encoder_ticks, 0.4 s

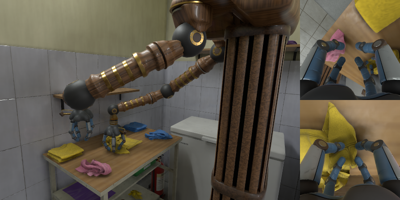R joints 8 53 -86 61 54 -76 12, 691 64 26, 0 -1 -100, 72 70 0, 48, tips 0 -34 179, 34 0 179, 0 34 179, -33 0 179. L joints 51 62 -91 89 -118 88 38, 712 298 179, -1 0 -100, 100 0 -1, 49, tips 0 34 179, 34 0 179, 0 -34 179, -34 0 179. Torso joints 527. Base. Camera -196 890 592, 57 -81 -17, -82 -58 3
2134,2647,1072,2744,2666,1182,2189,48,0,-34,179,34,0,179,0,34,179,-33,0,179,2628,2758,1011,3056,709,3055,2483,49,0,34,179,34,0,179,0,-34,179,-34,0,179,527,0,0,2048

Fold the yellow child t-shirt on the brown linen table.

2134,2645,1072,2743,2664,1184,2189,48,0,-34,179,34,0,179,0,34,179,-34,0,179,2628,2758,1011,3056,709,3055,2483,48,0,34,179,34,0,179,0,-34,179,-33,0,178,527,0,0,2048
